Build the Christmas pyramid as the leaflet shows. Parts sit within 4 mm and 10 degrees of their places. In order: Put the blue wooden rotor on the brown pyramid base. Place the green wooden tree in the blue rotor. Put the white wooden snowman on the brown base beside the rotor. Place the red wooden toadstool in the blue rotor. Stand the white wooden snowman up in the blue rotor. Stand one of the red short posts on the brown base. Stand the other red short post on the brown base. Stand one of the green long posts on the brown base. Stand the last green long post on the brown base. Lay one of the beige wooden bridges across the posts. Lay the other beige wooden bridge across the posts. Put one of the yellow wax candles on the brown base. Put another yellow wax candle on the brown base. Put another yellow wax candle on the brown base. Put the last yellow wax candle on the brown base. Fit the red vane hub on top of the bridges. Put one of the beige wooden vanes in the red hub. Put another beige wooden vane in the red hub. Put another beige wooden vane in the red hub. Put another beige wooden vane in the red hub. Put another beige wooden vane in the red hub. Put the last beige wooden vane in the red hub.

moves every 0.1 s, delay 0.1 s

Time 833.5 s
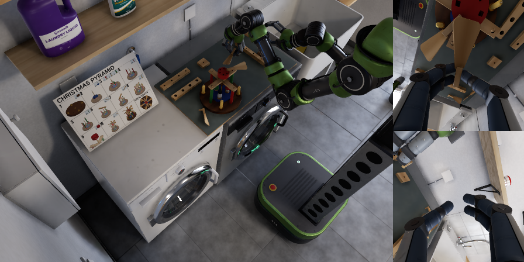C559 R580754535428519567508407536017t500483645i512516646m488516646e697770487 L545776521508599508407504536004t500510644i512490646m488488646e601758447

R469508494460509491500 L474490430490483499500
R469508495460509491500 L477493436491485498500
R469508495460508491500 L482498449492487498500
R468509496459508491500 L487502462493490499500
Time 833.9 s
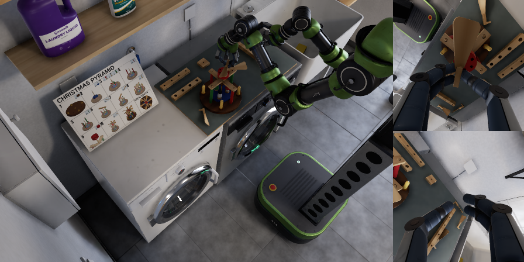C559 R570758533438553558505429571017t500483645i512516646m488516646e677765493 L538773500509600500402509519004t500510644i512490646m488488646e599760441

R468509496459508491500 L493508477
R468510497459508491500 L497513489497497500500t500489496i500510496m500511496
R467510497460508492500 L500512495t500490496
R467511497462508492500
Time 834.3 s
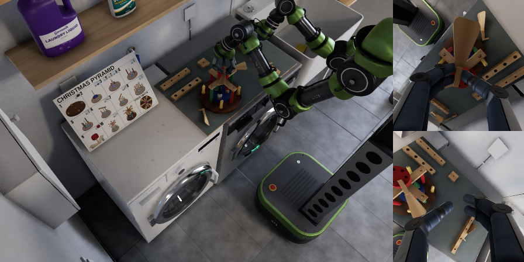C559 R559762531451581531508469595017t500483645i512516646m488516646e658755503 L535776492510599496401510511005t500511644i512490646m488488646e599761438

R470510496468507494500 Lt500489495
R475508496476505495500
R484505497485503497500
R492502498492502499500
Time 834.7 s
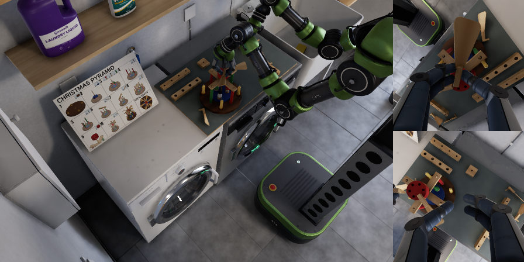C559 R551765529458590510513495599017t500483645i512516646m488516646e651748509 L535777492510599495401510511005t500511644i512490646m488488646e599762438

hold
hold
hold
hold
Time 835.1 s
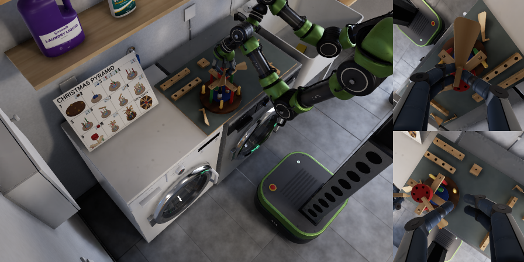C559 R549766529458591506514500599017t500483645i512516646m488516646e649746510 L535777492510599496401510511005t500511644i512490646m488488646e599762438

hold
hold
L501499500
R502499500 L502499501
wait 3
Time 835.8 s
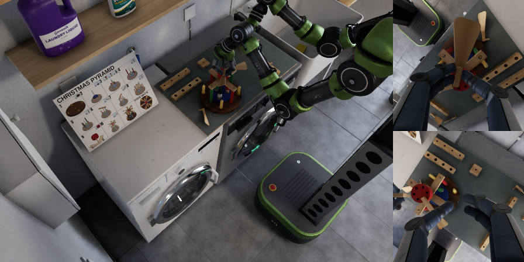C559 R549766529458591506514500599017t500483645i512516646m488516646e649746510 L535777492510599496401510511005t500511644i512490646m488488646e599761438

hold
L501499500502497503500
L501500501505493508500
L502500501507491511500
R502499500 L502500501506492510500
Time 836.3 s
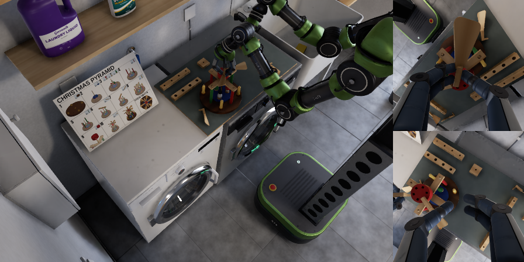C559 R549766529458591506514500599017t500483645i512516646m488516646e649746510 L535777493506600498400506508005t500511644i512490646m488488646e600762437

L502501501
L501503501
L501505500
L501507500
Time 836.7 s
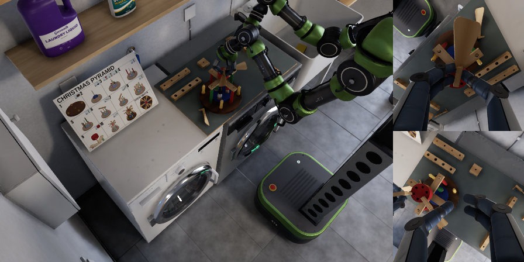C559 R549766529458591506514500599017t500483645i512516646m488516646e649746510 L535778493499600502400499502005t500511644i512490646m488488646e604764435

L501507499
L501506499
L501506499
L501506499
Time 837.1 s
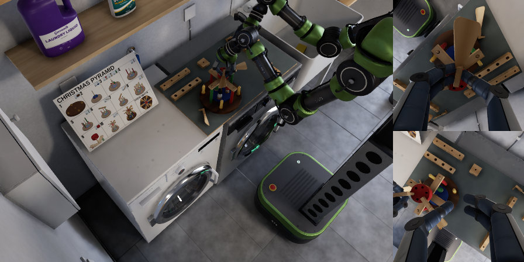C559 R549766529458591506514500599017t500483645i512516646m488516646e649746510 L535780493499600502400499502005t500511644i512490646m488488646e604764434

L501506500
L501506500
L501506500
L501506499
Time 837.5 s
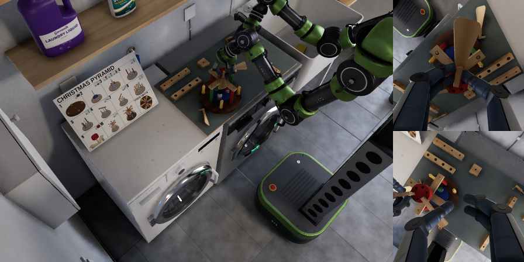C559 R549766529458591506514500599017t500483645i512516646m488516646e649746510 L535782493499600502400499502005t500511644i512490646m488488646e605765433

L501506499
L501506499
L501505499
hold
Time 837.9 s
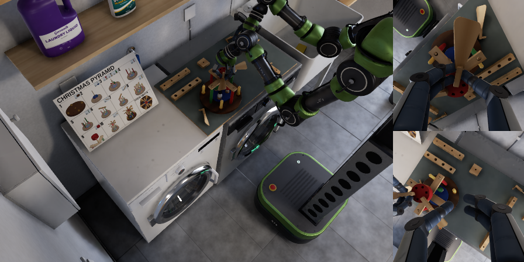C559 R549766529458591506514500599017t500483645i512516646m488516646e649746510 L535784493499600502400499502005t500511644i512490646m488488646e605765433

Lt500488495
L501499500t500486493i500512494m500512495
Lt500485493i500513494m500513495
hold
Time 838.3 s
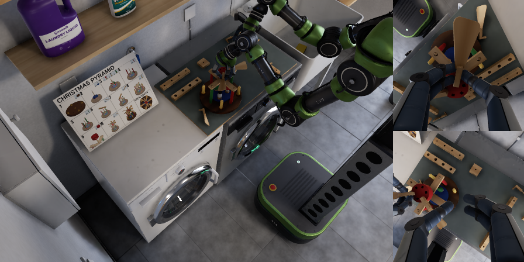C559 R549766529458591506514500599017t500483645i512516646m488516646e649746510 L535784493499600503400499502004t500511644i512490646m488488646e605765432

hold
hold
hold
Lt500489495i500509496m500509496
L502498500t500497499i500503499m500503499
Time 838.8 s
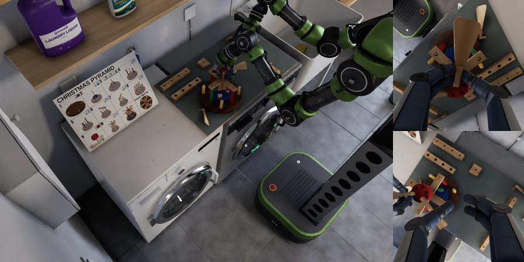C559 R549766529458591506514500599017t500483645i512516646m488516646e649746510 L535784493499600502400499502004t500511644i512490646m488488646e605765433

Lt500501500i500499500m500499500
Lt500502500i500498500m500498500
Lt500503500i500497500m500497500
Lt500504500i500496500m500496500
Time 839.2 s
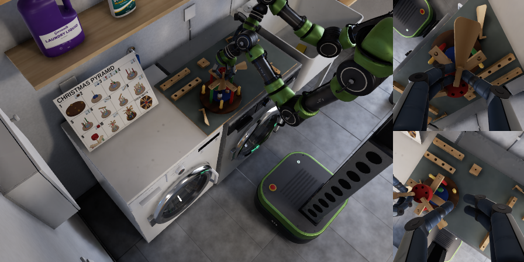C559 R549766529458591506514500599017t500483645i512516646m488516646e649746510 L535784493499600502400499502009t500513645i512488646m488486646e605765433

L501497499
L501495499t500504500i500496500m500498500
L501494499
Li500497500m500499500
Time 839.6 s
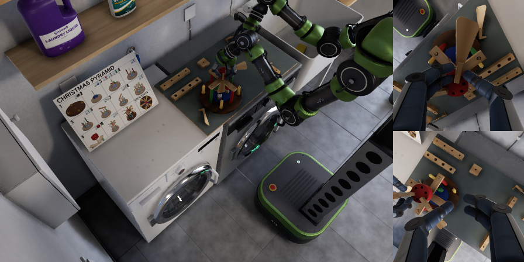C559 R549766529458591506514500599017t500483645i512516646m488516646e649746510 L535783493499600502400499502017t500517645i512484646m488483646e605765433

Lt500502501
Li500499501m500499501
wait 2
R506499507500500503500
R510499515501500506500 L501498500
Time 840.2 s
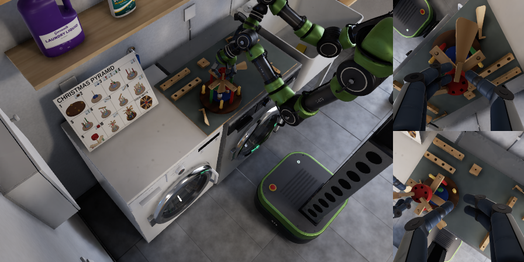C559 R549766529458591506514500599017t500483645i512516646m488516646e649746510 L535783493499600502400499502021t500520646i512482647m488481647e605765433

R518500529502500513500
R524501539503500518500
R528501546504500522500
R529500547504500523500 L502498500
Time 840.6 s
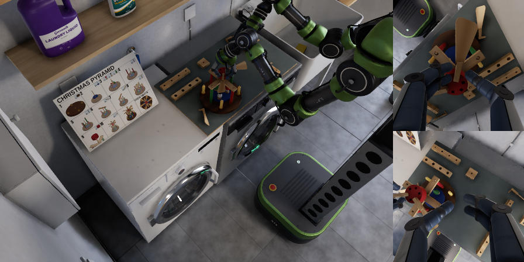C559 R553766536449586507514500599017t500483645i512516646m488516646e655750512 L534782493499600502400499502021t500520646i512482647m488482647e605765433

R525500540503500519500 L502492499
R519500530502500514500 L501484499
R511500518 L501476499
L500471498
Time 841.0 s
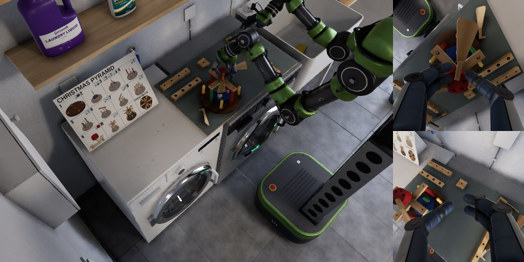C559 R560766549432573509514500599017t500483645i512516646m488516646e666756514 L535781493499600502400499502021t500520646i512482647m488482647e605764434

L499473492
L498478484
L494483470
L492486457
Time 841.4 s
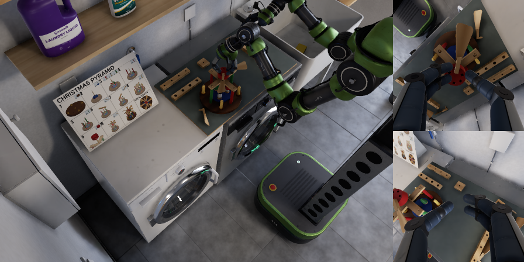C559 R561766552430571509514500599017t500483645i512516646m488516646e667756515 L534772491499600502400499502021t500520646i512482647m488482647e602763435

L488489443
L487492434
R501499499 L486493433
L487494439
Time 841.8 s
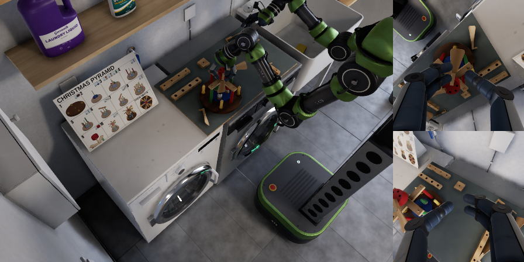C559 R561766551430571509514500599017t500483645i512516646m488516646e667756515 L531769477499600503400499502021t500520646i512482647m488482647e602765429

L490495452
L492496465
L496497479
L498498489
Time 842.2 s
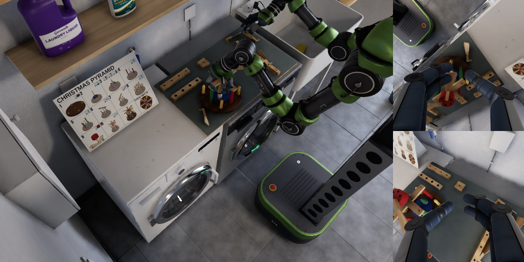C559 R561766551430571509514500599017t500483645i512516646m488516646e667756515 L527768459499600503400499502021t500520646i512482647m488482647e603766422

hold
L501499498
hold
hold
R501501499 L501501499
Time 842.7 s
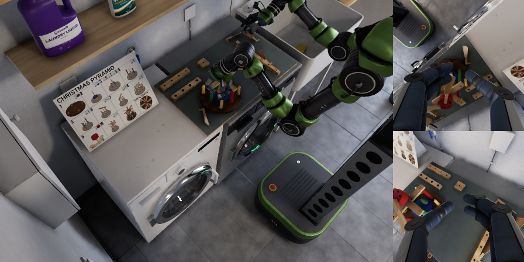C559 R561766551430571510514500599017t500483645i512516646m488516646e667756515 L527768458499600503400499502021t500520646i512482647m488482647e603767422

R501506499e500506500 L501506500e500507501
R501514499e499515500 L501514500e499515501
R502523500e500523500 L502523500e500523501
R501531500e500528500 L501531500e502528499
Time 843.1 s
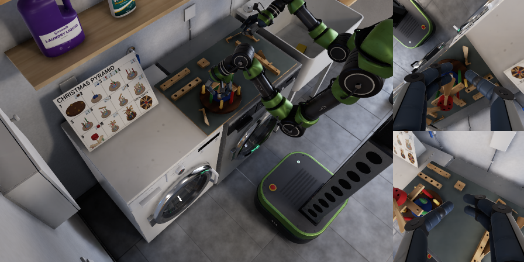C559 R561769551430571510514500599017t500483645i512516646m488516646e667758514 L527770458499600502400499502021t500520646i512482647m488482647e603768422

R501533500e501529500 L501533500e502530499
R501533500e501530500 L501533499e502530499
R502530499e500530500 L501531499e501530500
R502528499e500529500 L501529499e500530500
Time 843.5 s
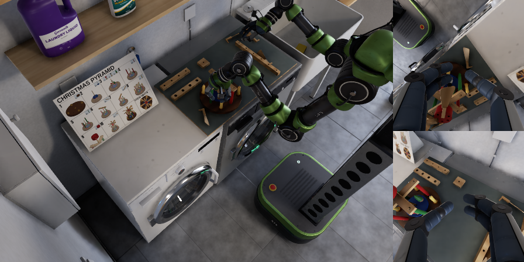C559 R561779551430571510514500599017t500483645i512516646m488516646e667766514 L527780458499600502400499502021t500520646i512482647m488482647e604777422

R502528499e500529500 L501529500e500529501
R501527500e499528501 L501527500e499529501
R501528500e499528501 L501527500e499529501
R501528500e499529501 L501527500e499529501
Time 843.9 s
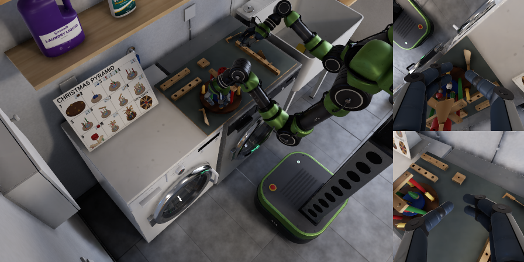C559 R561788551430571510514500599017t500483645i512516646m488516646e668776514 L527789458499600502400499502021t500520646i512482647m488482647e604786421

R501526500e499529501 L501525499e498529502
R501520500e498526502 L502520499e496526503
hold
L501505500
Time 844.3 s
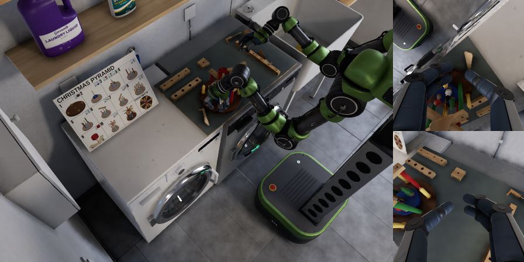C559 R561795551430571510514500599017t500483645i512516646m488516646e667784514 L527797457499600502400499502021t500520646i512482647m488482647e604794422

hold
hold
hold
R502495492500502500500 L495505498503497496500t500504500i500495500m500496500
R502489483500505500500 L487510496506494491500t500507500i500493500m500493500
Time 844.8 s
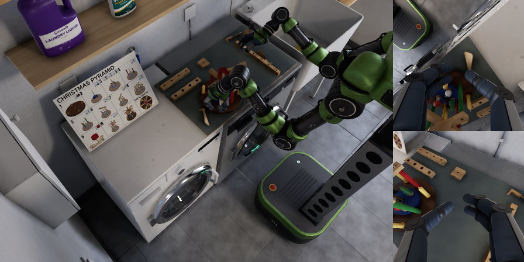C559 R561796551430571510514500599017t500483645i512516646m488516646e667786515 L527798458499600502400499502021t500520646i512482647m488482647e603797422

R503479469501511501500 L477519493511489484500
R503471457501518501500 L469526491514485478500
R504464445501525501500 L464536490517482475500
R505458437501530501500 L462542489518481474500
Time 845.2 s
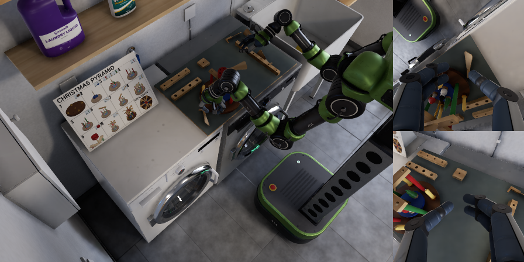C559 R561790543432571519526499597017t500483645i512516646m488516646e670790507 L520804456515598514402516492034t500526646i512475647m488475647e594794421

R506454433500533501500 L467544491517482477500
R507453432500533501500 L476541493514484481500
R507456436499530501500 L489534499509489488500
R507460444499525501500 L500526503
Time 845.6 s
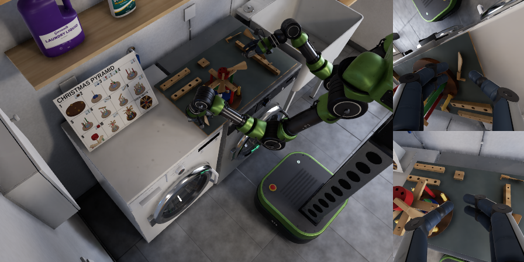C559 R563779526440571538552498585017t500483645i512516646m488516646e670792497 L511815454532589533410539481035t500527646i512475647m488475647e587791419

R507469456499519501500 L504515505
R506477468499512501500
R504486480499507501500
L502501501500500500500
